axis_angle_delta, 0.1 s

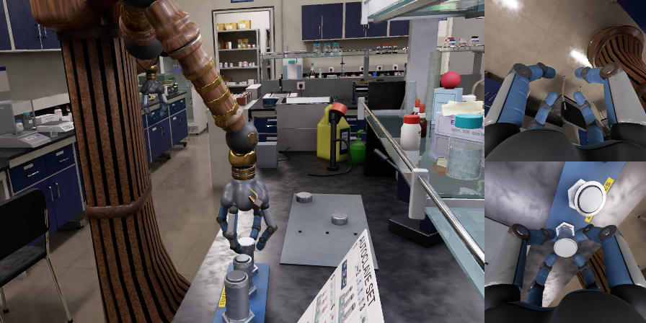R 350 -567 109, 0 0 -100, -85 53 0, 59, tips 0 -40 179, 39 0 178, 0 39 178, -40 0 179. L -56 635 284, 0 0 -100, 90 -43 0, 60, tips 0 40 179, 39 0 178, 0 -39 178, -39 0 178. Base. Camera 307 -1538 606, 4 96 -27, 100 -6 -4

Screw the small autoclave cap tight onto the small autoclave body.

right position: 0.0 -0.1 -0.1; rotation: 0.00 0.00 1.00 22.5; gripper: 5.9; index: 0.0 0.0 0.0; middle: 0.0 0.0 -0.1; ring: 0.0 0.0 0.0
left position: 0.0 0.0 0.0; gripper: 5.9; thumb: 0.0 0.0 0.0; index: 0.0 0.0 0.0; middle: 0.0 0.0 0.0; ring: 0.0 0.0 0.0
